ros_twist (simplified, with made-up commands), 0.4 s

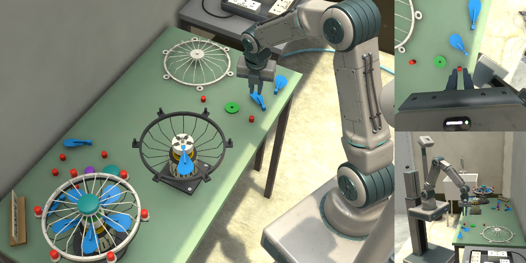R 523 -69 120, 1 -11 -99, -79 -61 6, 13. Base. Camera -208 715 1199, 51 -38 -77, -61 -80 0

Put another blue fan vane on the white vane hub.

twist: {linear: {x: 0.052, y: -0.215, z: -0.096}, angular: {x: -0.15, y: -0.19, z: -0.23}}
gripper: {position: 0.013}
cmd_vel: {linear: {x: 0.000, y: 0.000}, angular: {z: 0.000}}
